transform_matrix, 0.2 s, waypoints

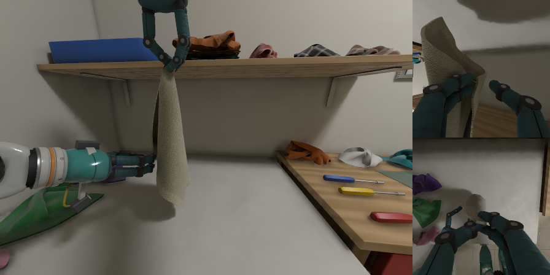R 522 96 1147, 19 -1 -98, -1 -100 1, 0, tips 0 -3 143, 12 3 147, -12 1 146. L 507 178 928, 82 -47 -32, 50 87 0, 26, tips 0 22 145, 12 -21 147, -12 -21 147. Base. Head 3 17. Camera 201 5 1084, 95 5 -30, 5 -100 0
right matrix: 0.982 -0.012 0.189 0.522 -0.010 -1.000 -0.009 0.096 0.189 0.007 -0.982 1.147; gripper: 0.000; thumb: 0.000 -0.003 0.143; index: 0.012 0.003 0.147; middle: -0.012 0.001 0.146
left matrix: -0.277 0.498 0.822 0.507 0.156 0.867 -0.473 0.178 -0.948 -0.003 -0.318 0.928; gripper: 0.026; thumb: 0.000 0.022 0.145; index: 0.012 -0.021 0.147; middle: -0.012 -0.021 0.147
base: 0.000 0.000 0.000
head: 0.052 0.300

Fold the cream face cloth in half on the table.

right matrix: 0.982 -0.013 0.189 0.522 -0.012 -1.000 -0.009 0.096 0.189 0.007 -0.982 1.147; thumb: 0.000 0.025 0.124; index: 0.012 -0.023 0.130; middle: -0.012 -0.024 0.130
left matrix: -0.278 0.498 0.821 0.513 0.156 0.867 -0.473 0.177 -0.948 -0.004 -0.319 0.927; thumb: 0.000 0.022 0.146
head: 0.054 0.301
